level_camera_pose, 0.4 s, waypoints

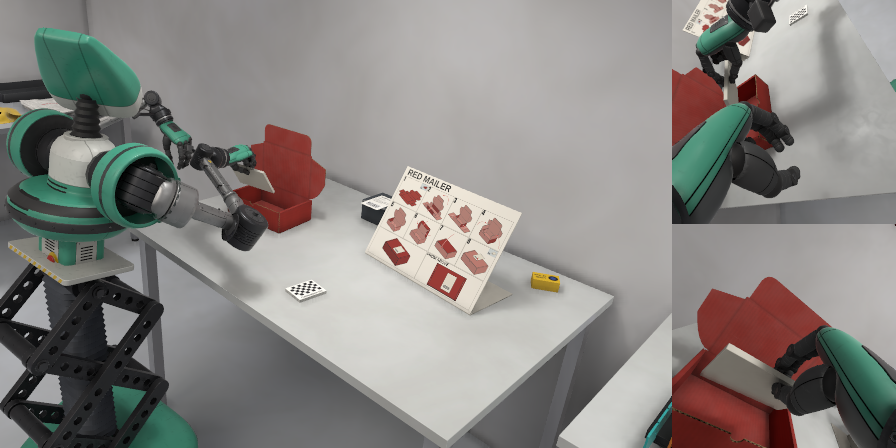R -244 666 1838, 39 79 48, 50 -62 61, 2, tips 15 37 123, 23 53 125, 8 55 125, -10 43 55, -22 42 51. L -492 680 1886, -1 100 -1, -88 0 48, 26, tips 15 -26 124, 24 -67 125, 6 -67 126, -10 -40 66, -21 -39 60. Base. Camera 858, 3 42 91, 100 -6 0
R439667710539579548550438561002t500500500i500500500m500500500r500500500l500500500 L377670721499600499412500548026t500500500i500500500m500500500r500500500l500500500 B500500500

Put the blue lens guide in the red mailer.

R439666709539579548550438561000t503526489i497485493m497487493r500499501 Li500501500l499500499 B550494500
